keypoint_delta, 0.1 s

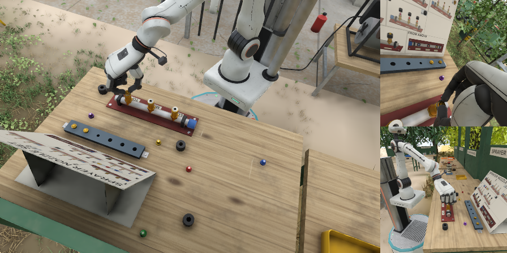R -186 676 592, -1 100 0, -93 -1 -37, 1, tips 25 49 155, 26 81 157, 9 62 97, -14 58 87, -31 57 79. Camera 767, 8 83 55, 100 -9 0

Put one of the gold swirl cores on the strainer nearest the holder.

R500500500496500498504500501i500500500m500500500r500500500l500500499
